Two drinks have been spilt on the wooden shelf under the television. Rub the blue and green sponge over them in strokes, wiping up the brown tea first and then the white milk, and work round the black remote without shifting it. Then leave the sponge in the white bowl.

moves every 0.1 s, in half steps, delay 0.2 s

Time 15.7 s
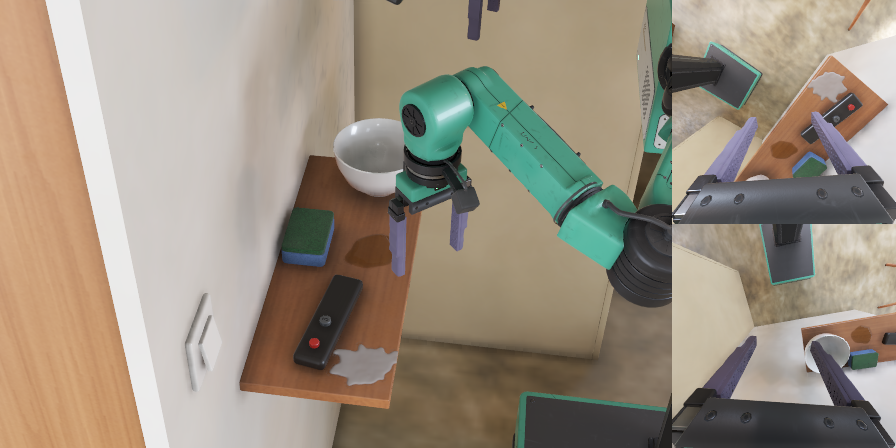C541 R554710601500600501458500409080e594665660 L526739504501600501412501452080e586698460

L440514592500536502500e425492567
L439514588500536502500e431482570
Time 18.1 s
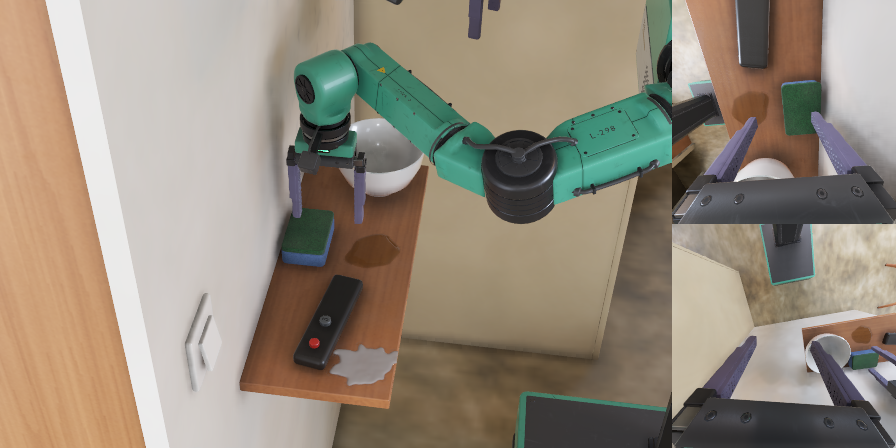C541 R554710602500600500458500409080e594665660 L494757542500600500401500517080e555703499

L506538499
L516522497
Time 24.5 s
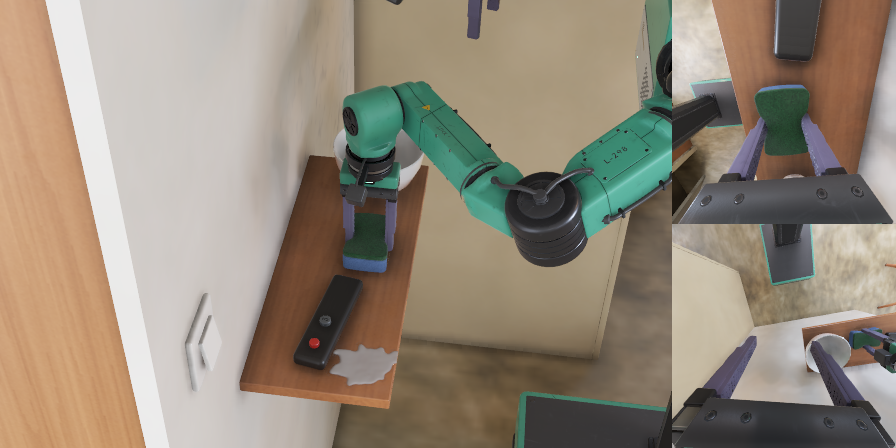C541 R554710602500600500458500409080e594665660 L511768540499600500401499517047e562709487

L535500493
L510502498
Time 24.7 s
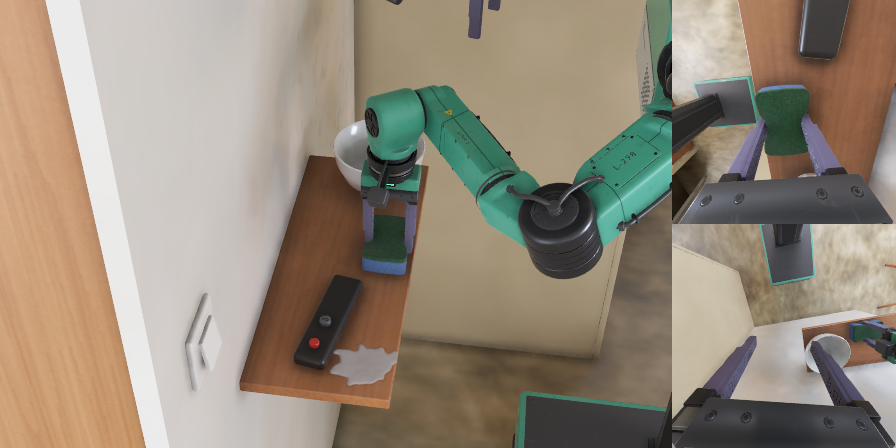C541 R555710602500600500458500409080e594665660 L519768539499600500401499517047e566709480

L486502503
L463500507
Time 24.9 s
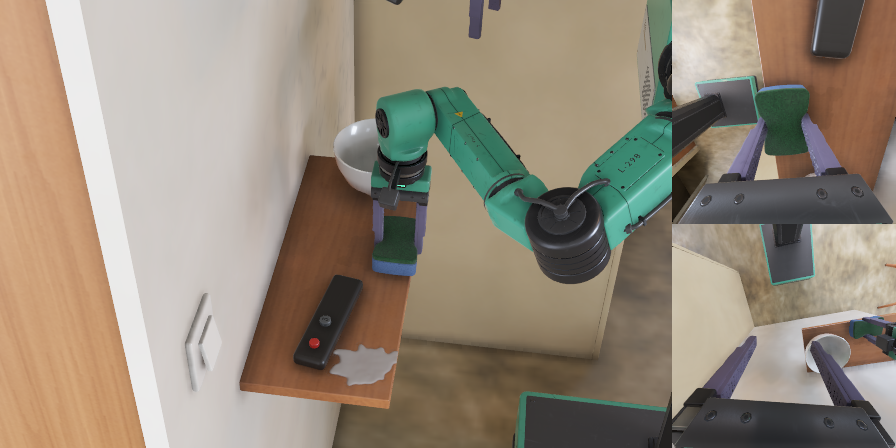C541 R555710602500600500458500409080e594665660 L520768539499600500401499517047e567709480

L443500510
L435500512
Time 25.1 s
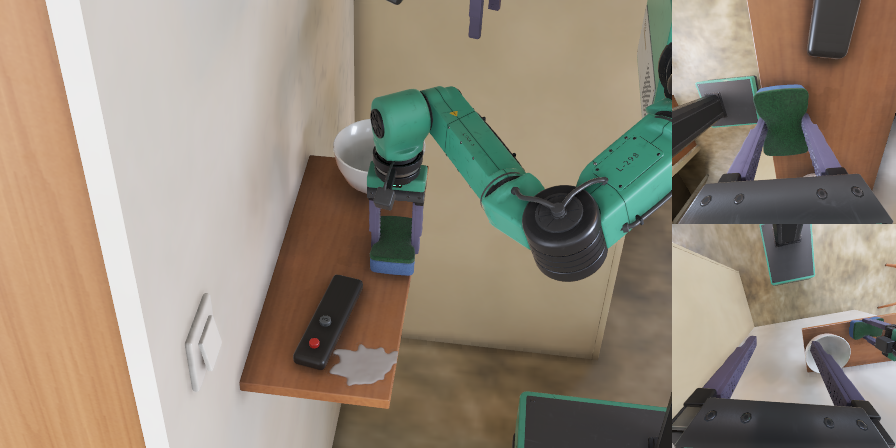C541 R555710602500600500458500409080e594665660 L518768539500600500401500517047e566709481

L437500512
L450500507
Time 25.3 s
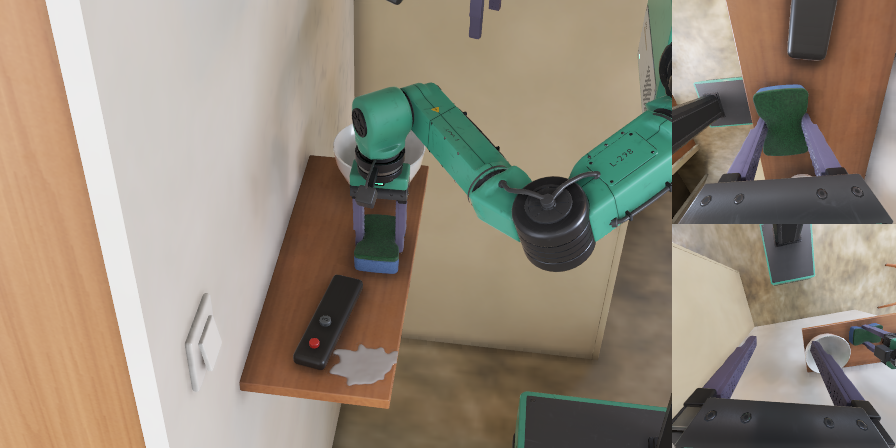C541 R555710602500600500458500409080e594665660 L511768540501600500401501517047e564710485

L468500504
L486500501
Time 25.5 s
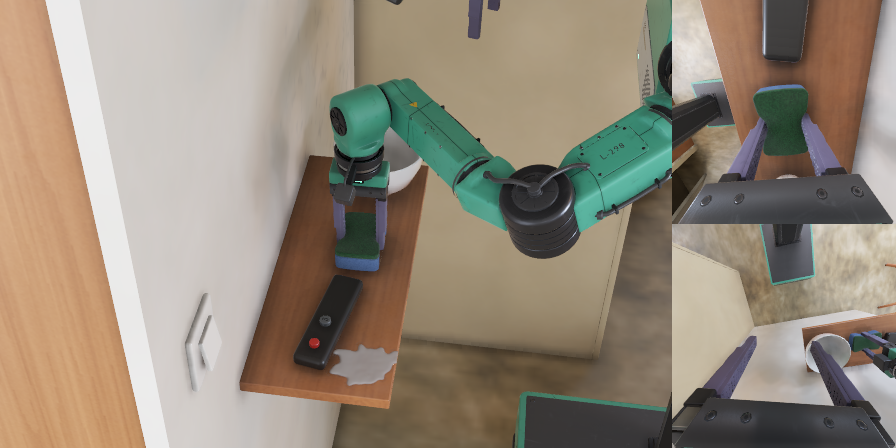C541 R554710602500600500458500409080e594665660 L505768541501600500401501517047e561709490

hold
hold
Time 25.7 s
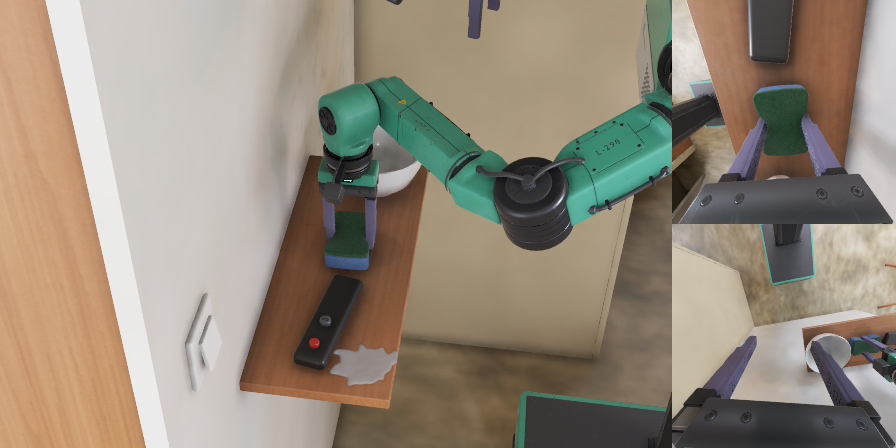C541 R554710602500600500458500409080e594665660 L502768542501600500401501517047e559709494

hold
L502482498500498500500
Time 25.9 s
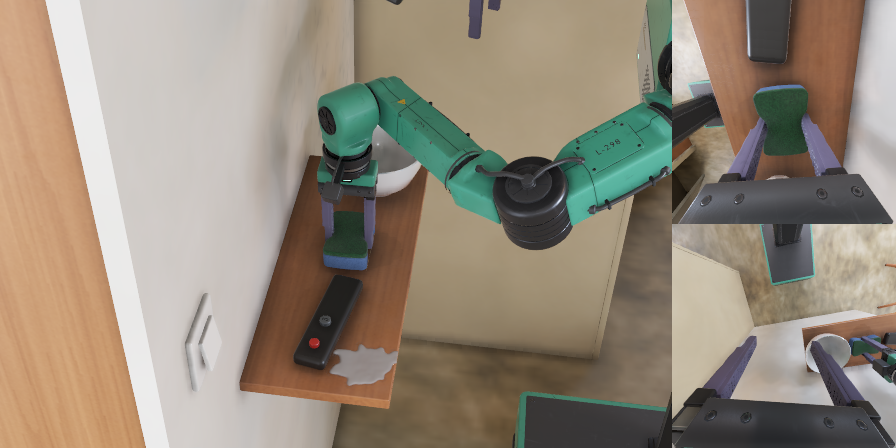C541 R555710602500600500458500409080e594665660 L502768542500600500401500517047e559709494

L501460496500496500500
L504444489500494500500
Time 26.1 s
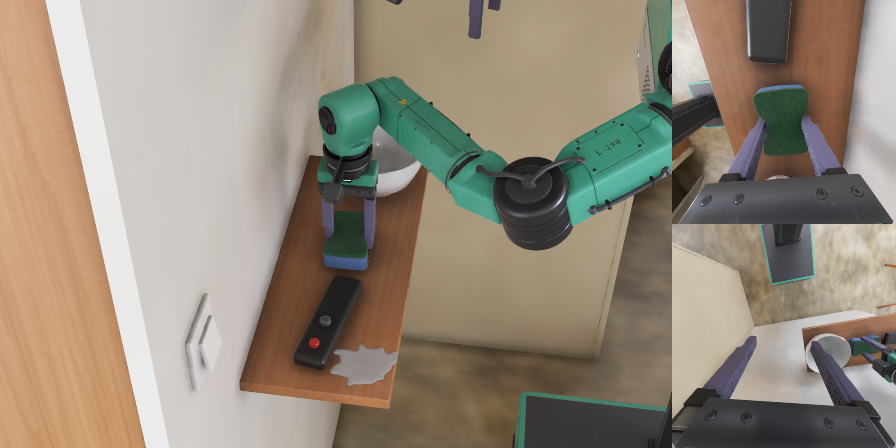C541 R555710602500600500458500409080e594665660 L502767542500600500401500517047e559708493

L507438480500490500500
L509452474500480500500
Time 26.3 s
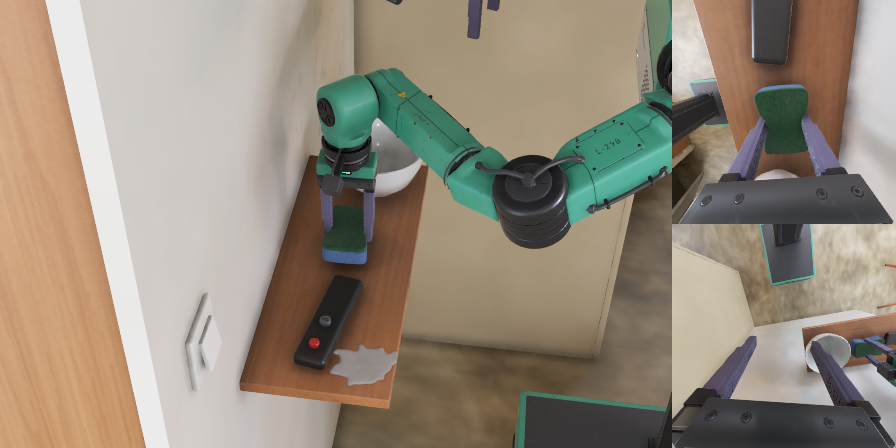C541 R554710602500600500458500409080e594665660 L502761541500600500401500514047e559706492

L510472468500468500500e508488476
L511488461500464500500e511490472
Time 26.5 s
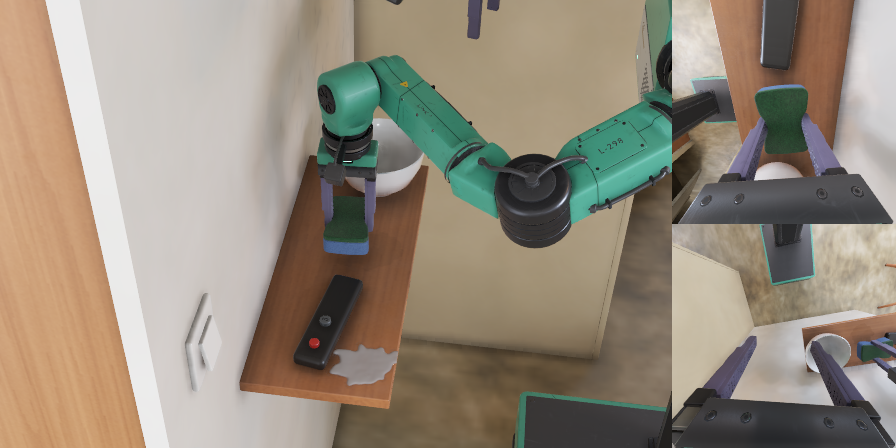C541 R554710602500600500458500409080e594665660 L502757539500600500401500510047e559705491

L512496455500462500500
L513500451500462500500
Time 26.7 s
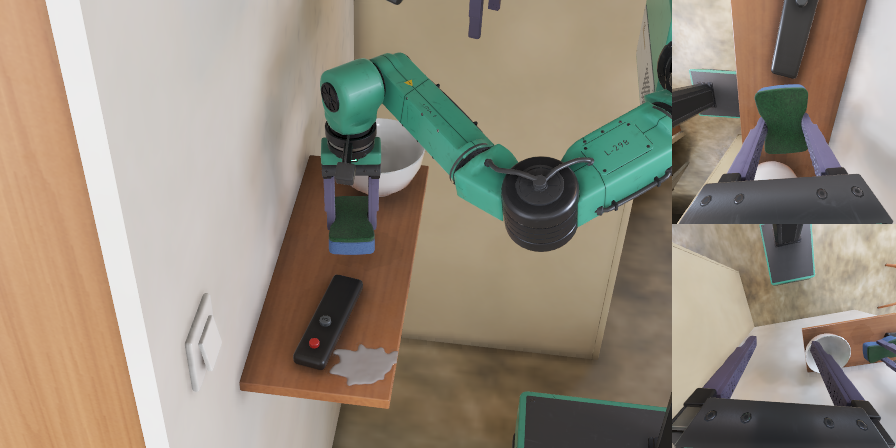C541 R555710602500600500458500409080e594665660 L503755534500600500400500494047e561704486

L513500451500462498500
L513498451500462498500
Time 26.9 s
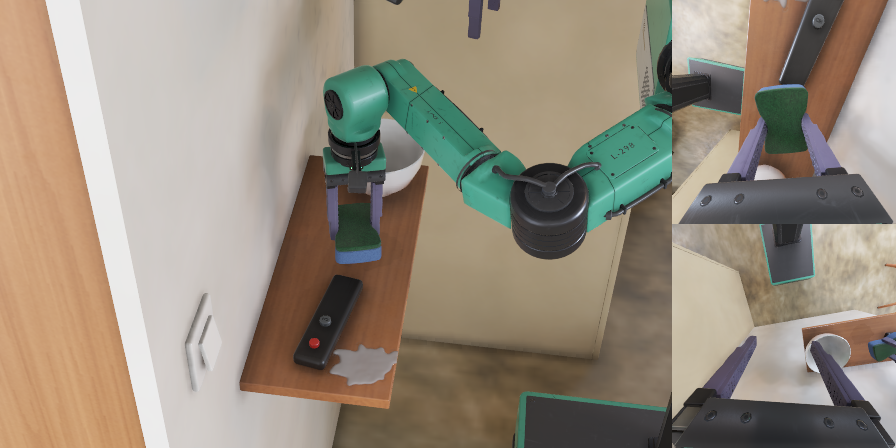C541 R554710602500600500458500409080e594665660 L504755530499600500401499483047e562704484

L513498451500462500500
L514500453500462500500
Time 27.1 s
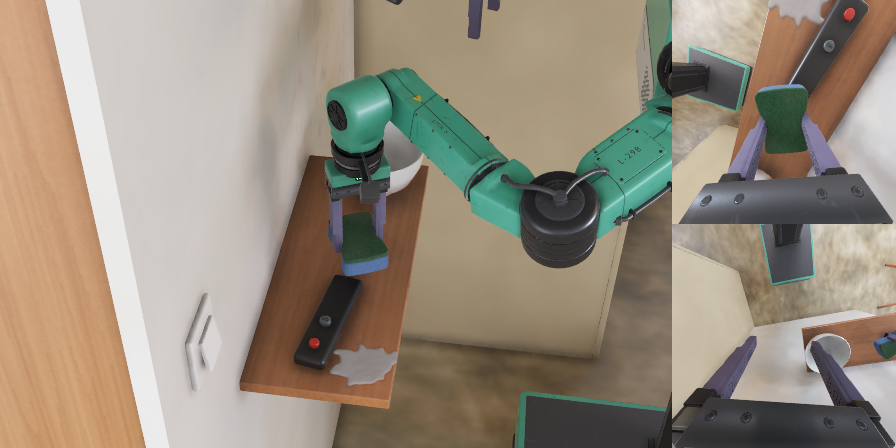C541 R554710602500600500458500409080e594665660 L505755524500600500406500466047e565703479

L513500451500462500500
L513500451500462498500
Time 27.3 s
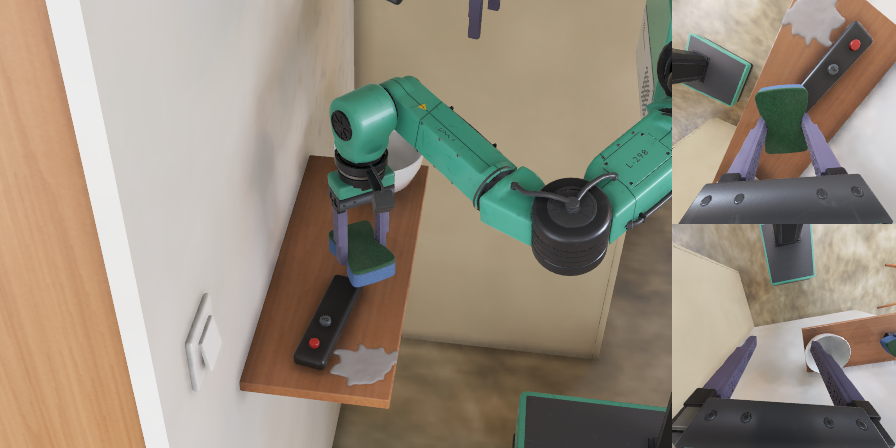C541 R554710602500600500458500409080e594665660 L507755518499600501412500453047e568703475

L513498451500462498500
L514500453498462500500
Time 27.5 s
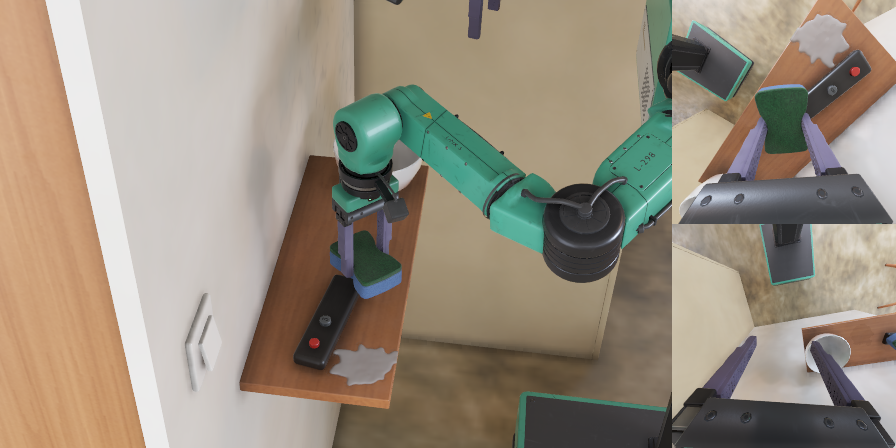C541 R554710602500600500458500409080e594665660 L507755514499600501417500444047e569703474

L514498453498462500500
L513498451500462498500
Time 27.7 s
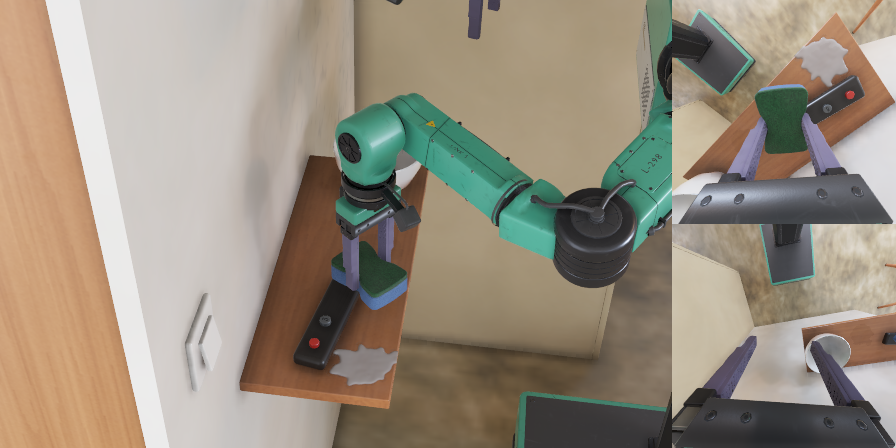C541 R554710602500600500458500409080e594665660 L509755509500600500426500432047e572702471

L514500453500462498500
L512504455500462500500
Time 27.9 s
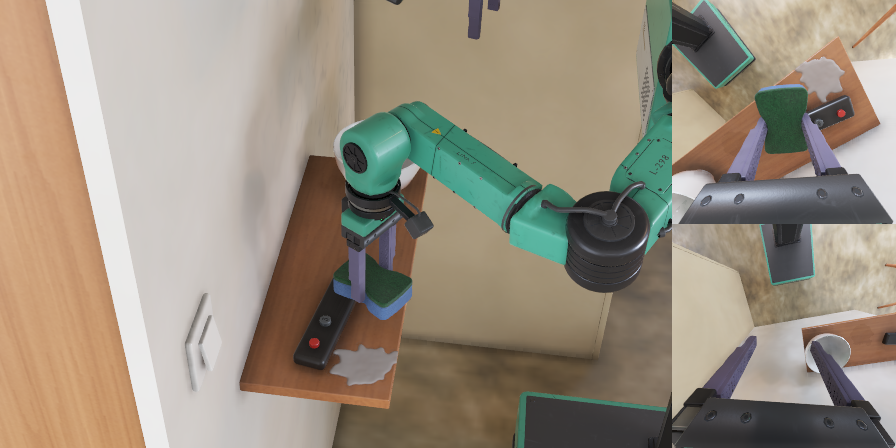C541 R554710602500600500458500409080e594665660 L510755504500600500437500422047e575701468

L511508461500464500500
L509514470500474500500
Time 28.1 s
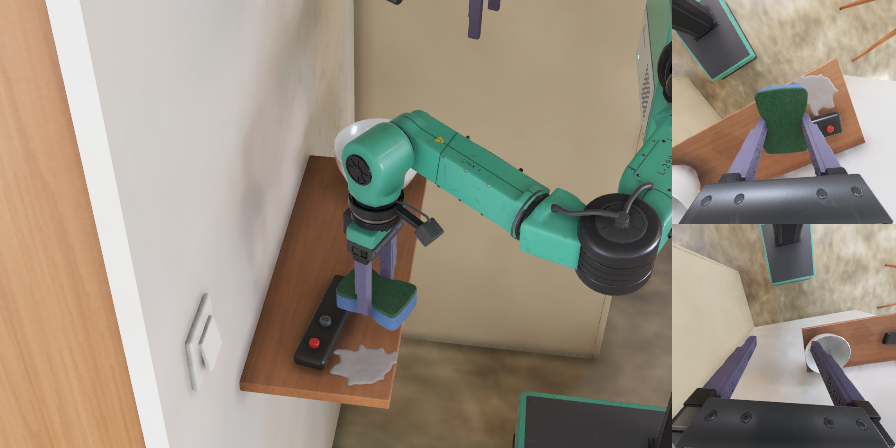C541 R554710602500600500458500409080e594665660 L511756497500600500452500412047e579700465

L506524479498486500500
L506534487498492500500
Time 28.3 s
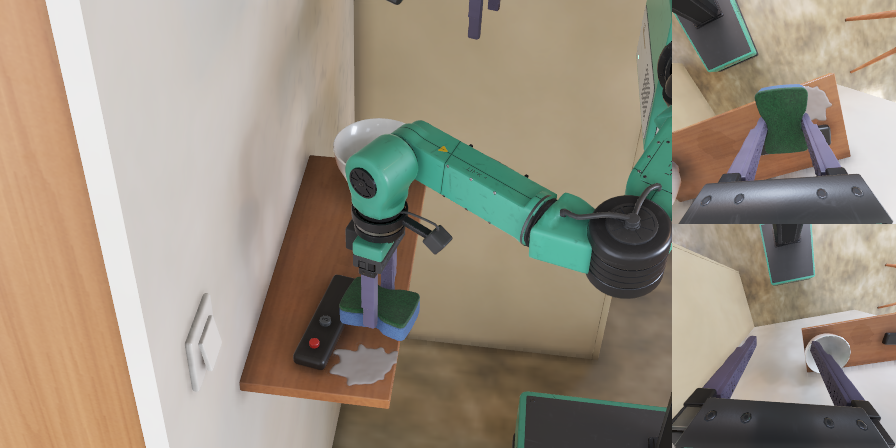C541 R554710602500600500458500409080e594665660 L512757495500600500460500408047e580699464

L505538493
L504538497500498500500
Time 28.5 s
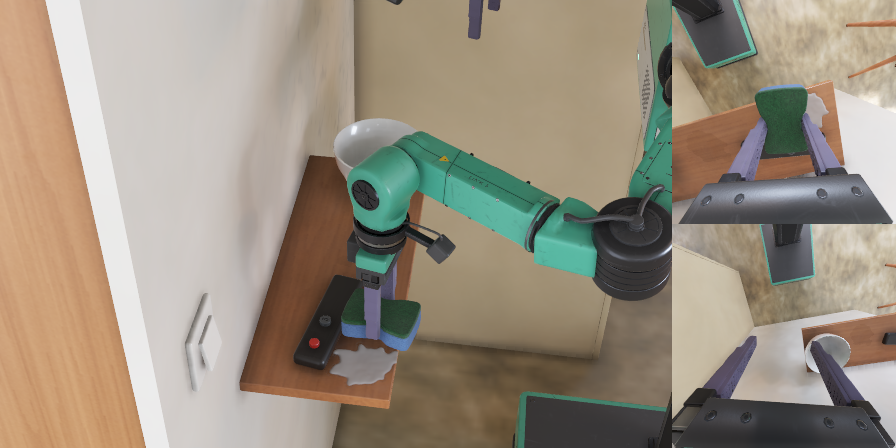C541 R554710602500600500458500409080e594665660 L512761492500600500464500407047e581700463

L504534499
L502518500
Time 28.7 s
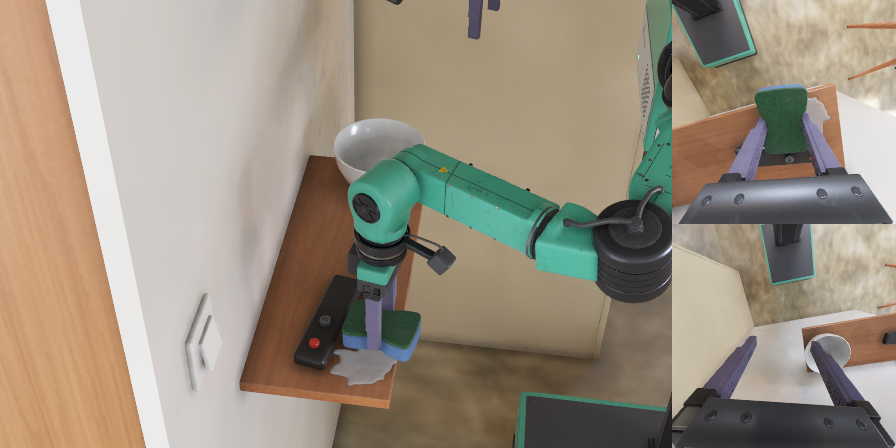C541 R554710602500600500458500409080e594665660 L512765492501600500465500406047e581701463

hold
L502500502
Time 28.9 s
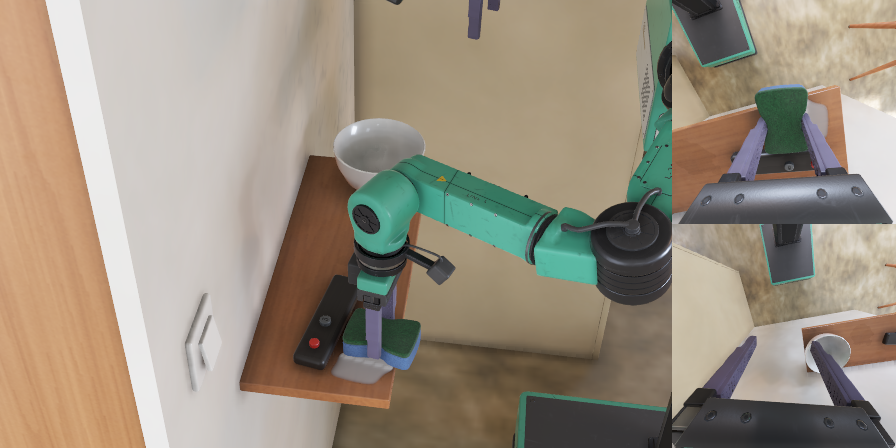C541 R554710602500600500458500409080e594665660 L512768492500600500465500406047e581701463

hold
hold
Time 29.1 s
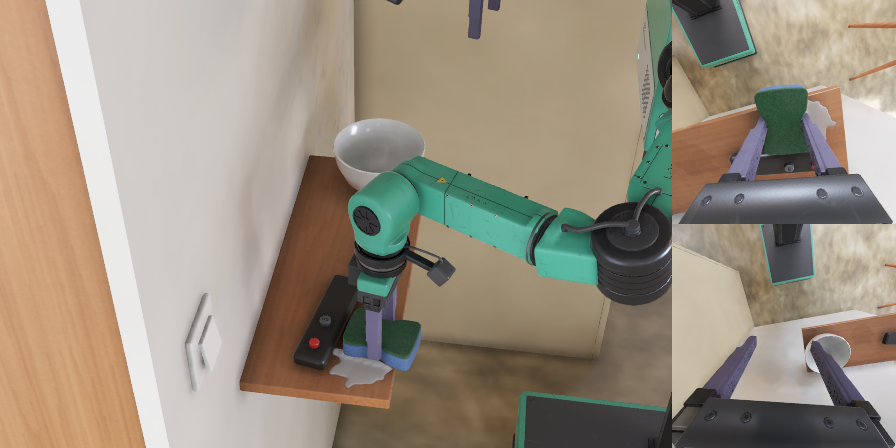C541 R555710602500600500458500409080e594665660 L512768492500600500465500406047e581701463

hold
L494502499
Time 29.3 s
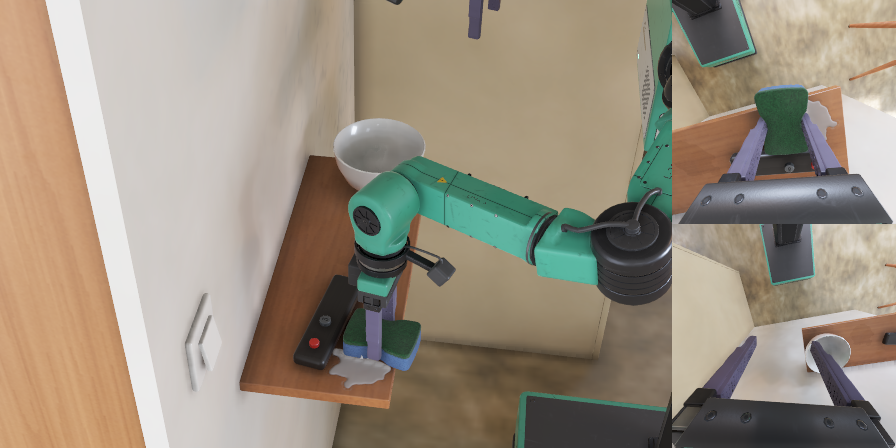C541 R554710602500600500458500409080e594665660 L512768492500600500465500406047e581702463

L485504495
L483502483
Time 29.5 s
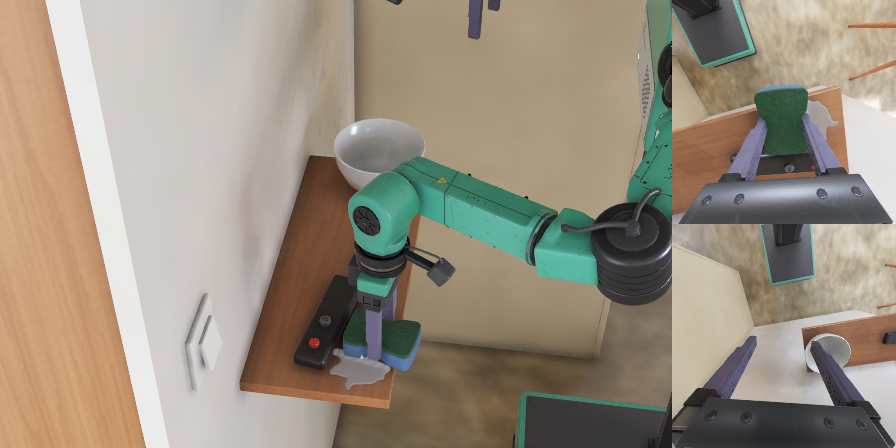C541 R554710602500600500458500409080e594665660 L512768492500600500465500406047e581702463

L485500472
L485500462
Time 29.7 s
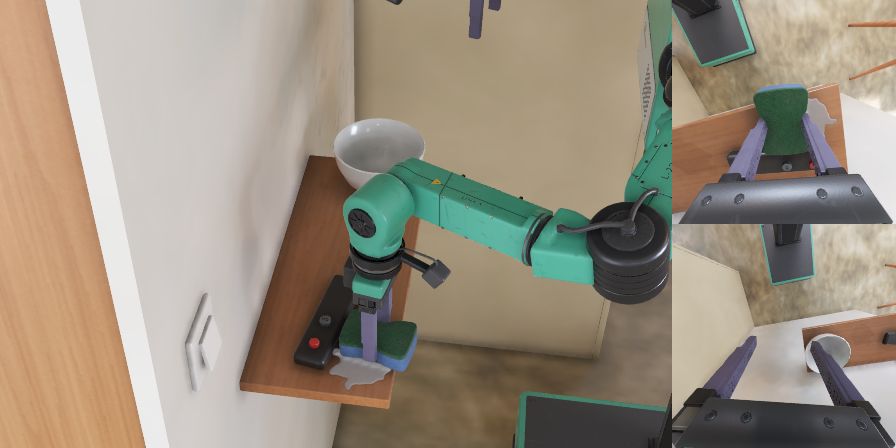C541 R555710602500600500458500409080e594665660 L510768491501600500465500406047e580702464

L485500454
L485500452
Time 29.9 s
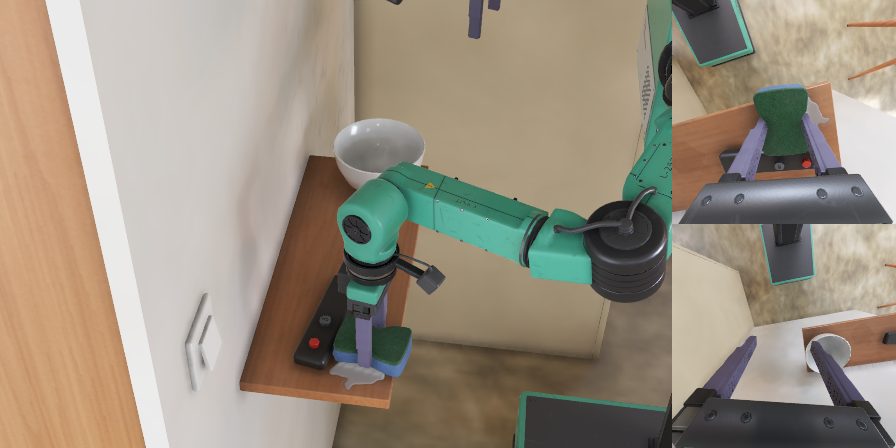C541 R554710602500600500458500409080e594665660 L508768487501600500465500406047e579702465

L485500454
L488500457
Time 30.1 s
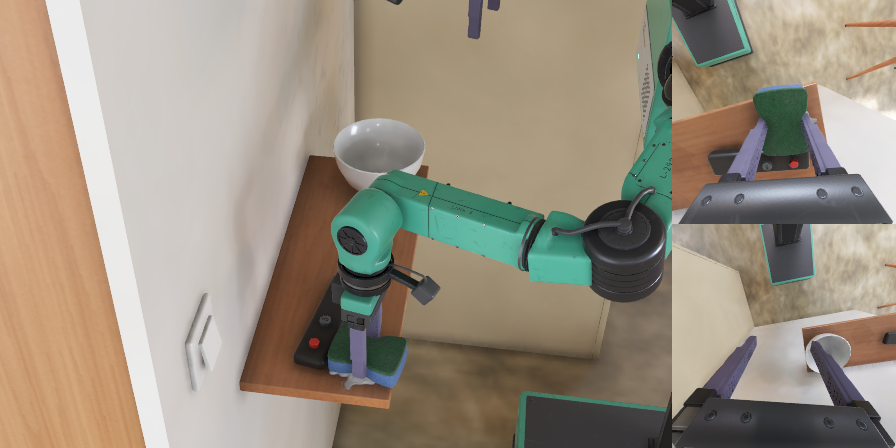C541 R554710602500600500458500409080e594665660 L507768483501600500465500406047e579702465

L490500465
L493500475498498502500
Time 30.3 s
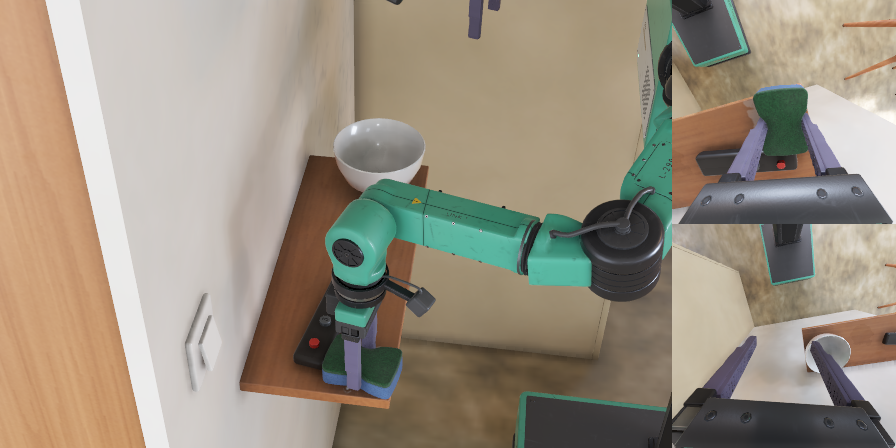C541 R555710602500600500458500409080e594665660 L505768478501600500465501406047e579702465

L497500484
L504500501
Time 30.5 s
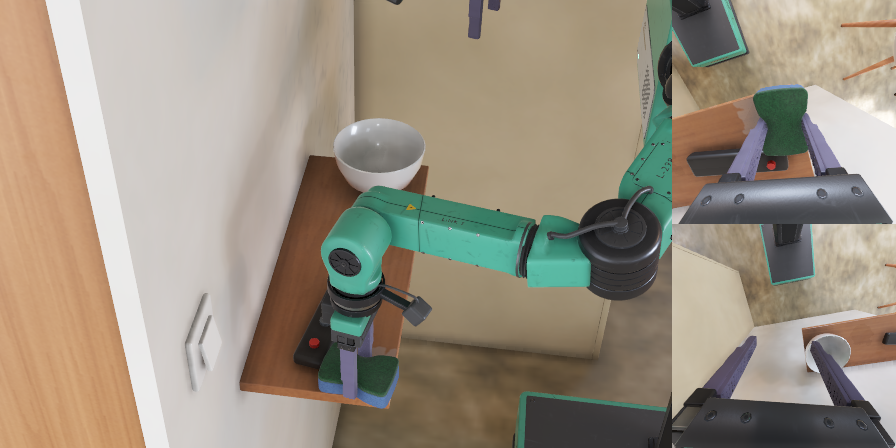C541 R554710602500600500458500409080e594665660 L504768475501600500465501406047e578702466

L510500519
L515500540
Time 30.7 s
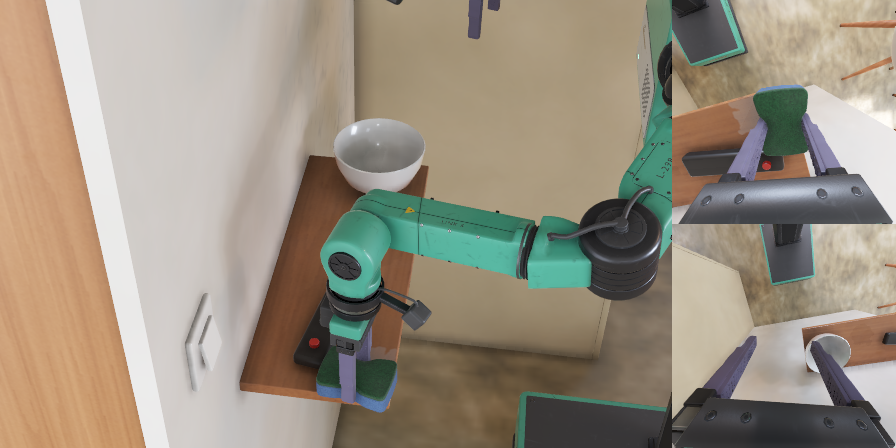C541 R554710602500600500458500409080e594665660 L504768474500600500466500406047e578702466

L523500559e503496495
L527500568
